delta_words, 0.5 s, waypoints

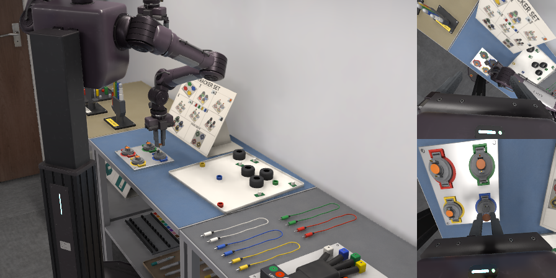R -204 894 2104, 0 100 0, 86 0 50, 18. L -228 470 2222, 0 100 0, 91 0 -41, 110. Base. Camera 971, 0 38 92, 100 0 0

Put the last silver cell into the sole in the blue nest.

R left 3 down 6 away 1 tipaway 0 close 18 L right 1 near 1 B500500500
